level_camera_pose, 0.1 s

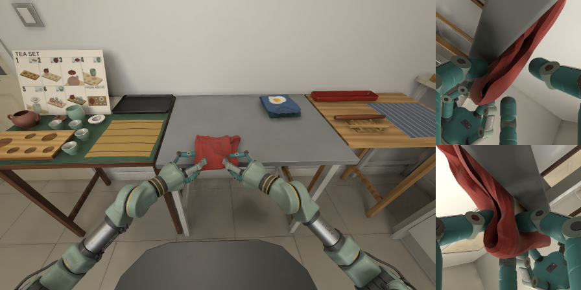R 37 462 433, -70 13 70, -61 39 -69, 16, tips 0 -21 142, 13 6 140, -12 6 140. L -69 462 431, 66 13 74, -65 -39 65, 45, tips 0 31 146, 26 -15 146, -26 -15 146. Base. Camera 486, 0 67 75, 100 0 0
R509616358430513570439539431016t500500500i500500500m500500500 L483616358566513574435461565045t500500500i500500500m500500500 B500500500

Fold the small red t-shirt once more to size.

R509616358430513570439539431019t500498502i502502503m497502503 L483616358566513574435461565040t500497499i496502499m504502499
